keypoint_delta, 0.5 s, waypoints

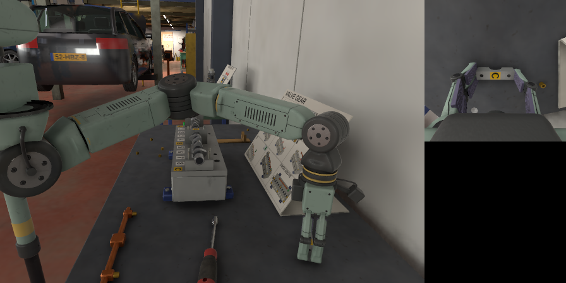R 214 395 499, 0 100 0, 26 0 97, 71. Base. Camera 418, 1 33 94, 100 -2 0

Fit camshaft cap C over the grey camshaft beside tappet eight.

R457380530486500515515500487
